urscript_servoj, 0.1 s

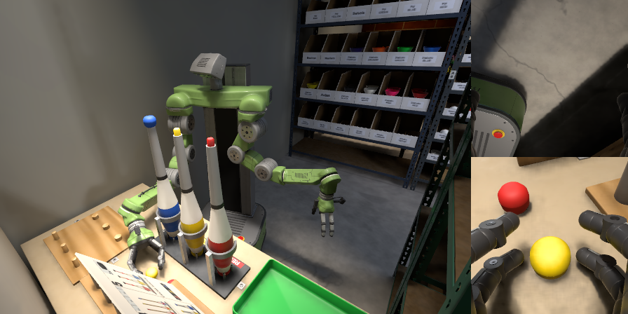R joints -3 8 48 49 69 -73 56, 711 -3 640, 57 69 -44, 77 -64 0, 49, tips 18 -32 146, 18 33 146, -18 33 146, -18 -33 146. L joints 74 -30 87 49 130 135 -105, 187 561 532, 0 0 -100, 94 33 0, 126, tips 18 74 147, 18 -74 147, -18 -74 147, -18 74 147. Torso joints 356. Base. Camera 1125 483 1341, -84 -31 -45, -32 95 -5
servoj([-0.0442, 0.1326, 0.8419, 0.8509, 1.2042, -1.2664, 0.9772]) # right
rq_move(156) # right
set_thumb([0.018, -0.032, 0.146]) # right
set_index([0.018, 0.033, 0.146]) # right
set_middle([-0.018, 0.033, 0.146]) # right
set_ring([-0.018, -0.033, 0.146]) # right
servoj([1.2892, -0.5287, 1.5222, 0.8557, 2.2719, 2.3500, -1.8293]) # left
rq_move(0) # left
set_thumb([0.018, 0.074, 0.147]) # left
set_index([0.018, -0.074, 0.147]) # left
set_middle([-0.018, -0.074, 0.147]) # left
set_ring([-0.018, 0.074, 0.147]) # left
set_torso([0.356])
set_base([0.000, 0.000, 0.0000])

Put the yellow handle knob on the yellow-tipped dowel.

servoj([-0.0455, 0.1374, 0.8327, 0.8464, 1.2028, -1.2563, 0.9675]) # right
rq_move(179) # right
set_thumb([0.019, -0.027, 0.146]) # right
set_index([0.018, 0.024, 0.146]) # right
set_middle([-0.018, 0.024, 0.146]) # right
set_ring([-0.018, -0.024, 0.146]) # right
set_base([0.000, 0.000, -0.0002])
